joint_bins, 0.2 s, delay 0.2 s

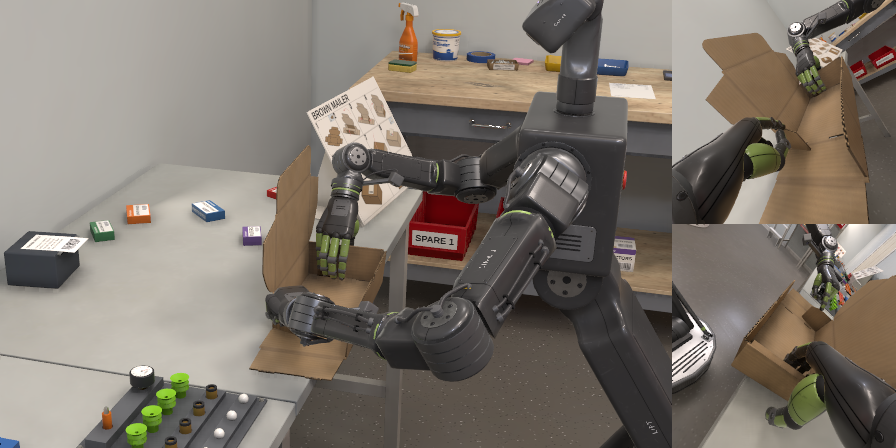R joints 41 34 -39 93 81 -84 -54, 455 -133 887, 1 0 -100, -3 100 0, 65, tips 15 8 124, 21 88 125, 4 89 125, -13 90 122, -27 83 111. L joints 33 65 -56 104 124 -24 -68, 459 184 893, 26 -41 -87, -45 75 -48, 0, tips 33 -78 94, 29 -111 121, 5 -40 64, -10 -38 59, -22 -37 54. Torso joints 451. Base. Camera -28 1659 1704, 25 -90 -36, -96 -27 1

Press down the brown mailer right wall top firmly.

128 128 128 128 128 128 128 138 128 130 128 128 125 128 128 126 128 128 125 128 128 130 128 128 128 128 128 128 128 128 0 128 128 128 128 129 128 128 128 128 128 128 128 128 128 128 128 128 128 128
